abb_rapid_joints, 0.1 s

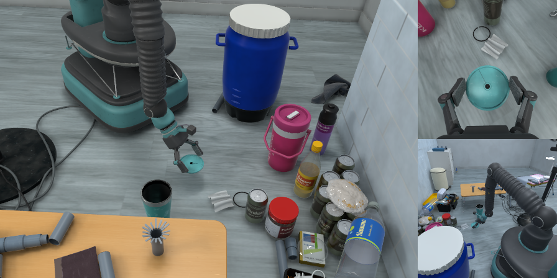R joints 21 64 117 142 39 -1, 598 -113 99, 60 18 -78, 29 -96 0, 85. Torso joints 59. Camera 1256 -694 1015, -52 52 -68, 68 73 3
MoveAbsJ [21.3,64.1,116.5,142.5,39.4,-1.0], vmax, fine, tool0;
g_MoveTo 84.8;
Set_torso [59.4];

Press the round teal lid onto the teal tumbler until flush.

MoveAbsJ [25.1,59.0,116.1,134.7,35.2,5.2], vmax, fine, tool0;
g_MoveTo 75.0;
